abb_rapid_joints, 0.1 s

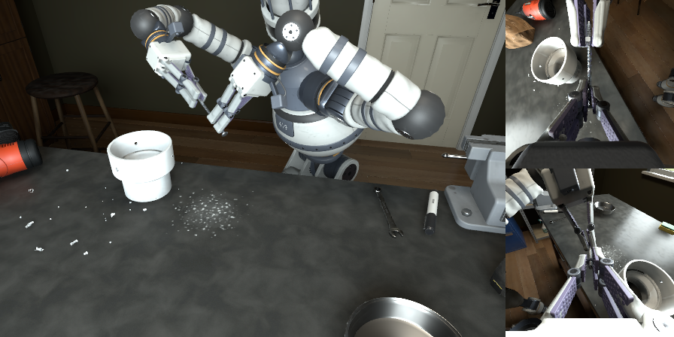R joints 147 17 77 76 -13 -53 117, 433 125 174, -11 86 -49, 98 19 12, 9. L joints 154 66 91 113 -67 -79 -23, 419 205 141, 47 -40 -79, -88 -32 -36, 5. Torso joints 369. Camera 738 812 460, -46 -70 -54, -84 55 0
T_ROB_R: MoveAbsJ [147.2,17.4,76.7,75.6,-12.9,-52.8,117.1], vmax, fine, tool0;
T_ROB_R: g_MoveTo 9.1;
T_ROB_L: MoveAbsJ [154.0,65.9,90.5,112.9,-66.9,-79.3,-22.9], vmax, fine, tool0;
T_ROB_L: g_MoveTo 4.9;
Set_torso [369.0];

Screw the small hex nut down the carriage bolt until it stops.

T_ROB_R: MoveAbsJ [151.5,16.1,69.8,75.6,-4.7,-52.0,143.9], vmax, fine, tool0;
T_ROB_R: g_MoveTo 20.3;
T_ROB_L: MoveAbsJ [153.9,65.9,90.5,112.9,-66.9,-79.3,-23.1], vmax, fine, tool0;
T_ROB_L: g_MoveTo 0.0;
